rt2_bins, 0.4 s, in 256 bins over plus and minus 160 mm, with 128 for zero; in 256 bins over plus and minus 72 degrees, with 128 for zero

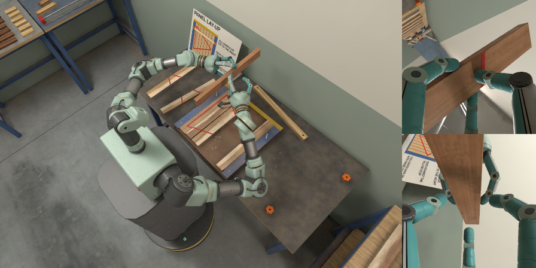R 569 14 1217, 57 82 1, 37 -27 89, 68, tips 0 -45 147, 36 21 147, -34 20 146. L 617 69 1220, 46 -89 2, 89 46 4, 37, tips 0 17 141, 32 -6 145, -28 -10 144. Base. Camera -12 -516 2163, 26 40 -88, 75 -66 -8

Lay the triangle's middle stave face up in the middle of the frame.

0 110 60 109 112 127 126 133 128 128 128 128 128 128 128 128 128 125 123 119 136 128 128 215 128 128 128 128 128 128 128 128 128 128 128 128
